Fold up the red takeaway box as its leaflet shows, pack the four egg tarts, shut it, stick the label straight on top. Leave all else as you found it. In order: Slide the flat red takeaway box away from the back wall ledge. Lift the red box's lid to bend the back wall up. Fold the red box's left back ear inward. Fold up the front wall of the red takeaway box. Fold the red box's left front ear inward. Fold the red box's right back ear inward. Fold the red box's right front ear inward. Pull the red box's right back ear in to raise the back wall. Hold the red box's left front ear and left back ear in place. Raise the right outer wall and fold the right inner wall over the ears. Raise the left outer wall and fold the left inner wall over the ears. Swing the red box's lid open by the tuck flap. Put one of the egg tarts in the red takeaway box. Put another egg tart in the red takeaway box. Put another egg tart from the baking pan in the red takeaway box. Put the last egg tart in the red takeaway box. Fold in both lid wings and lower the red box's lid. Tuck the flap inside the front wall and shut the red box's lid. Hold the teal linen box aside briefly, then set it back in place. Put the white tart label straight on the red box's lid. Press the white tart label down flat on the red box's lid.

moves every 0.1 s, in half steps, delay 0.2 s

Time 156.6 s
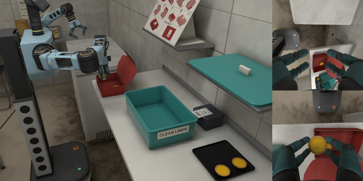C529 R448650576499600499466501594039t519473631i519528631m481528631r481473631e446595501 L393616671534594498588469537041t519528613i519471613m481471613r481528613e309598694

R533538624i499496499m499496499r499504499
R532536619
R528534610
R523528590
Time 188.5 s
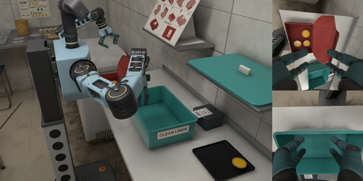C529 R508640480500600500465500594067t519459631i519542631m481542631r481458631e496597405 L462616609534594499588469537041t519528613i519471613m481471613r481528613e381598630

B522459500
B519464500
B516471501
B511478501
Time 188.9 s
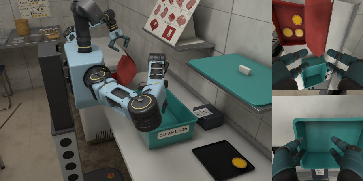C529 R525640466500600500465500594067t519459631i519542631m481542631r481458631e512597391 L479616594534594499587469538041t519528613i519471613m481471613r481528613e397598616

B507486500
B504493500
hold
hold
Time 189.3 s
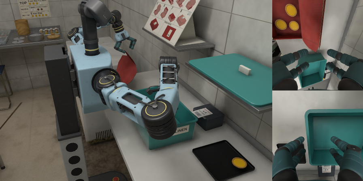C529 R532640460500600500465500594067t519459631i519542631m481542631r481458631e518597386 L486616588534594499587469538041t519528613i519471613m481471613r481528613e402598611

hold
hold
hold
R513504472
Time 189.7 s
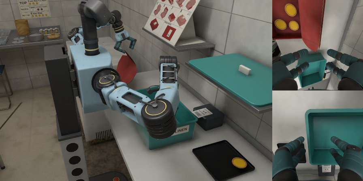C529 R532640460500600500465500594067t519459631i519542631m481542631r481458631e518597386 L485616589534594499587469538041t519528613i519471613m481471613r481528613e402598611

R528510447
R544518414
R554528390
R560544377
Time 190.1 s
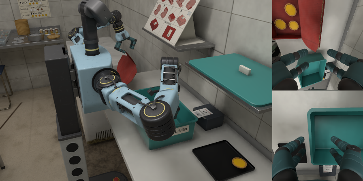C529 R535641456500600500465500594067t519459631i519542631m481542631r481458631e513599382 L486616589534594498587469538041t519528613i519471613m481471613r481528613e402598611

R558560374
R557576380499502498500
R557590388
R564596400
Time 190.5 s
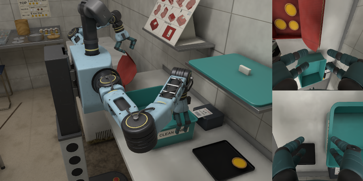C529 R544648438499600501465499594067t519459631i519542631m481542631r481458631e499603375 L486616589534594499587469538041t519528613i519471613m481471613r481528613e402598611

R578596412
R599584432
R620570456499502498500
R635550478
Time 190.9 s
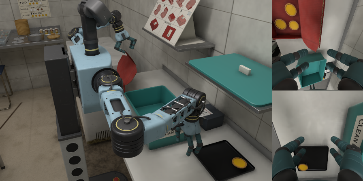C529 R555662423499600501466499594067t519459631i519542631m481542631r481458631e497603375 L485616589534594499587469538041t519528613i519471613m481471613r481528613e402598611

R643532496
R644516509e612498565 Le500500498
R643504515
R640492518
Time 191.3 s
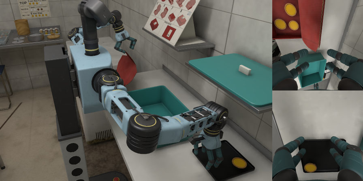C529 R576670419499600501466499594067t519459631i519542631m481542631r481458631e513604382 L486616589534594499587469538041t519528613i519471613m481471613r481528613e402598611

R631486520
R611484519499502496500
R584486517
R554490514
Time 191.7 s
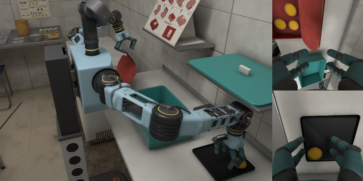C529 R597670421499600501466499594067t519459631i519542631m481542631r481458631e528604395 L486616589534594499587469538041t519528613i519471613m481471613r481528613e402598611

R531494508
hold
hold
hold
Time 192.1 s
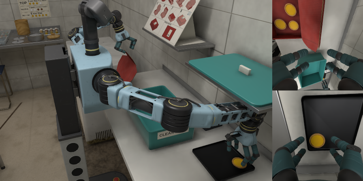C529 R606669423500600500467500594067t519459631i519542631m481542631r481458631e533604402 L486616589534594499587469538041t519528613i519471613m481471613r481528613e402598611

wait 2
R498498501
hold
R500510500t500506500i500495500m500495500r500505500
R503532497
